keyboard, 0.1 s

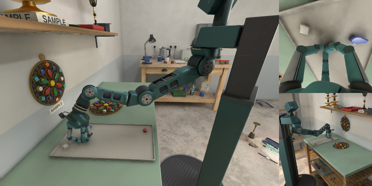R -284 457 478, -3 100 -2, 70 4 71, 17, tips 0 -14 150, 16 9 152, -16 9 152. Base. Camera 478, 0 40 92, 100 0 0

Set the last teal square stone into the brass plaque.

> d1 r5 w1 x15
